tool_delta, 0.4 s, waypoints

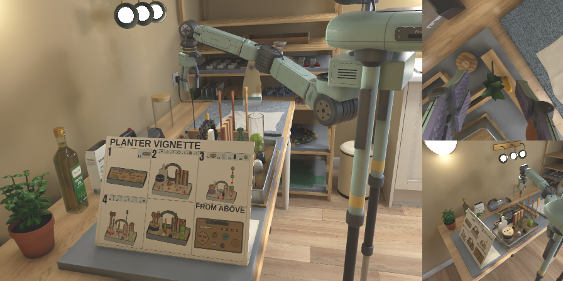R -117 348 1574, -6 99 9, 78 -1 62, 56. Base. Camera 625, -3 37 93, 100 7 0

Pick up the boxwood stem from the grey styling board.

R497500538500500500500 B500500500
